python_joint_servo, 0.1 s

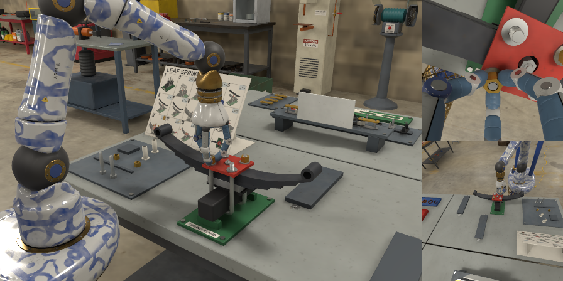R joints -1 12 -34 110 7 61 62, 403 -190 1031, -1 0 -100, -13 -99 0, 14, tips 0 -15 147, 13 8 146, -13 8 147. Torso joints 528. Base. Camera -306 -750 1441, 73 57 -38, 61 -79 -2
arm.servo_j([-0.026, 0.210, -0.596, 1.919, 0.125, 1.058, 1.083])
arm.gripper.move(0.014)
arm.move_thumb(0.000, -0.015, 0.147)
arm.move_index(0.013, 0.008, 0.146)
arm.move_middle(-0.013, 0.008, 0.147)
torso.move(0.528)
base.move(0.000, 0.000, 0.000)

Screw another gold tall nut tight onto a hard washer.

arm.servo_j([-0.083, 0.214, -0.661, 1.919, 0.141, 1.059, 1.558])
arm.gripper.move(0.000)
arm.move_thumb(0.000, -0.003, 0.141)
arm.move_index(0.001, 0.001, 0.138)
arm.move_middle(0.001, -0.002, 0.138)
